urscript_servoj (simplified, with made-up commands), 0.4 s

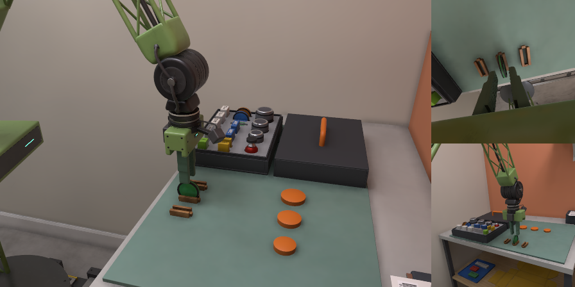R joints 14 34 118 0 28 0, 722 -161 885, 0 0 -100, -23 -97 0, 24. Torso joints 586. Base. Camera 834 -883 1332, -6 90 -44, 100 6 -1
servoj([0.2398, 0.5947, 2.0596, 0.0043, 0.4868, -0.0076])
rq_move(196)
set_torso([0.586])
set_base([0.000, 0.000, 0.0000])

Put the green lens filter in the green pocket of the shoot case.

servoj([0.2382, 0.6270, 2.0702, 0.0047, 0.4442, -0.0222])
